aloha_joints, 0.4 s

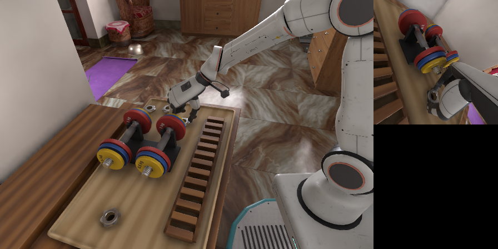R joints 52 13 114 43 46 -120, 497 -357 33, 8 -16 -98, 97 24 4, 23, tips 21 33 176, 21 91 178, 9 62 91, -14 59 81, -31 58 74. Torso joints 362. Base. Camera 463 332 596, 2 -76 -65, -100 1 -4
[0.901, 0.234, 1.990, 0.743, 0.801, -2.095, 0.17, 0.021, 0.033, 0.176, 0.021, 0.091, 0.178, 0.009, 0.062, 0.091, -0.014, 0.059, 0.081, -0.031, 0.058, 0.074, 0.362, 0.000, 0.000, 0.000]

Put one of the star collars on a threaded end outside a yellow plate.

[0.937, 0.244, 1.867, 0.589, 1.008, -1.912, 0.07, 0.022, 0.050, 0.173, 0.024, 0.076, 0.174, 0.009, 0.064, 0.089, -0.015, 0.061, 0.079, -0.030, 0.059, 0.073, 0.362, 0.000, 0.000, 0.000]
